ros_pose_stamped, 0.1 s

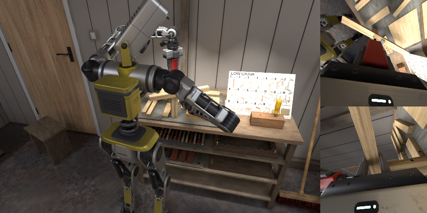R 409 -145 961, 79 62 2, 2 1 -100, 30. L 377 -100 1139, -1 -1 -100, 80 -60 0, 42. Base. Camera -747 -508 1620, 77 35 -53, 39 -92 -4
right_pose: {position: {x: 0.4091, y: -0.1445, z: 0.9613}, orientation: {x: -0.631, y: 0.306, z: -0.314, w: 0.641}}
right_gripper: {position: 0.0296}
left_pose: {position: {x: 0.3773, y: -0.1002, z: 1.1394}, orientation: {x: 0.895, y: 0.446, z: -0.006, w: 0.003}}
left_gripper: {position: 0.0418}
base: {forward: 0.0000, left: 0.0000, turn_left: 0.000}

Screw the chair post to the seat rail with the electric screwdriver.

right_pose: {position: {x: 0.4079, y: -0.1447, z: 0.9517}, orientation: {x: -0.641, y: 0.304, z: -0.315, w: 0.631}}
right_gripper: {position: 0.0194}
left_pose: {position: {x: 0.3782, y: -0.1007, z: 1.1373}, orientation: {x: 0.895, y: 0.446, z: -0.007, w: 0.003}}
left_gripper: {position: 0.0318}
